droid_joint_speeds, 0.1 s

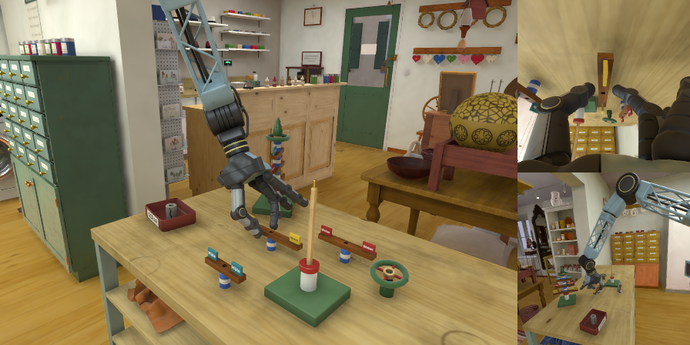R joints 40 54 16 100 -68 46 50, 613 -443 58, -17 -46 -87, 92 -40 3, 30, tips 0 -27 176, 30 125 157, 0 26 178, -30 122 159. Torso joints 633. Camera -91 -700 431, 89 34 -31, 37 -93 1

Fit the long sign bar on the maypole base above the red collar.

[-0.01, 0.04, 0.00, -0.03, -0.01, 0.00, 0.02, 0.80, 0.000, 0.000, 0.000, 0.000, 0.000, 0.000, 0.000, 0.000, 0.000, 0.000, 0.000, 0.000, 0.002]
